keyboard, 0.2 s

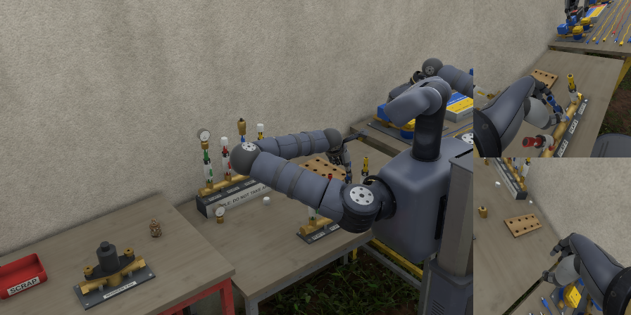R 546 919 1820, -1 100 0, -88 0 48, 23, tips 15 21 124, 15 73 126, 6 43 74, -10 40 66, -22 39 59. L 308 973 1537, 30 95 1, -5 2 -100, 20, tips 15 -22 124, 15 -72 126, 6 -43 74, -10 -40 66, -22 -39 59. Base. Camera 1173, -4 50 86, 100 8 0

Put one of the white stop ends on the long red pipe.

R> x1 L> a9 r34 w3 thumb 0 1 1
